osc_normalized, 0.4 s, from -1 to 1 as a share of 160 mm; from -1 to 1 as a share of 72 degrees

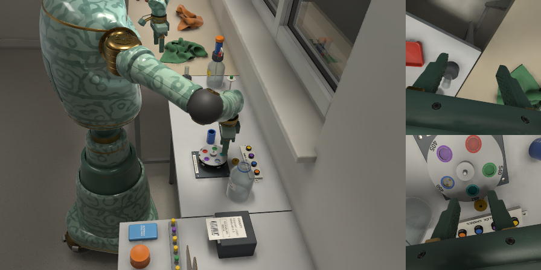R 378 -342 95, 2 1 -100, 32 95 1, 40. L 320 279 196, 0 1 -100, 0 100 1, 70. Camera -139 -1188 1004, 34 67 -66, 92 -38 8

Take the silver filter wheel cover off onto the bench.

[-0.181, 0.052, -0.166, -0.003, 0.001, 0.000, 0.27, 0.000, 0.000, 0.000, 0.000, 0.000, 0.000, -0.28]
